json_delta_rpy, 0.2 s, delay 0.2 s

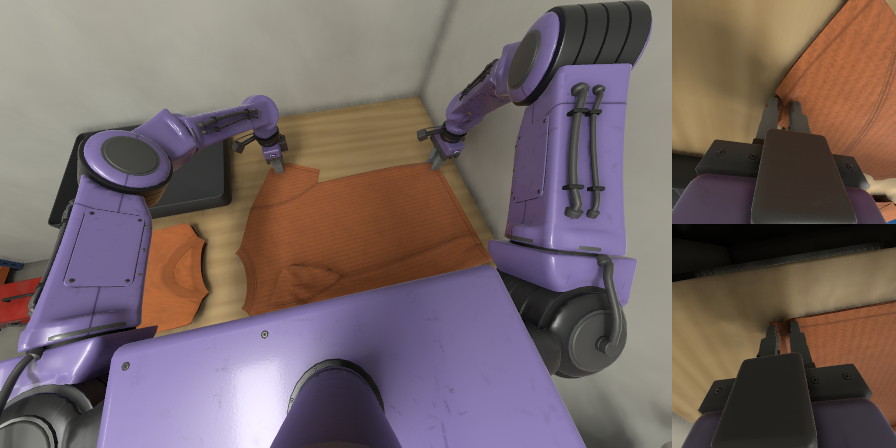R 525 -438 815, 0 0 -100, -100 -6 0, 20. L 619 77 815, 0 0 -100, -100 -6 0, 19. Base. Head -12 66. Camera 107 -12 1424, 40 -8 -91, -21 -98 0

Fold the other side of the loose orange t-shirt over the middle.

{"right": {"position": {"x": -2.1, "y": -0.1, "z": 0.0}, "rotation": {"roll": -0.1, "pitch": -0.1, "yaw": 0.1}, "grip": 0.11}, "left": {"position": {"x": -2.2, "y": -0.3, "z": 0.9}, "rotation": {"roll": 0.1, "pitch": -0.3, "yaw": 0.0}, "grip": 0.11}}
